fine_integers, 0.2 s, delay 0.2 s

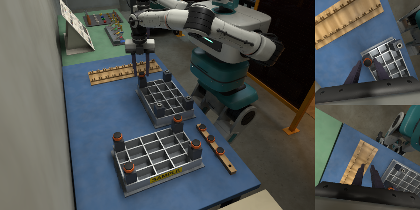R 288 -321 194, 1 1 -100, -20 98 1, 24. L 404 -132 120, 0 0 -100, -89 46 0, 46. Base. Camera 777 705 687, -37 -67 -64, -87 48 0
28809,-32089,19395,-3227,31184,100,2376,40389,-13191,11992,16377,-26793,0,4635,0,0,0

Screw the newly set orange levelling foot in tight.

28795,-32119,19381,-3226,31182,101,2376,40367,-13185,11988,16360,-26803,-8,0,-11,4,-4
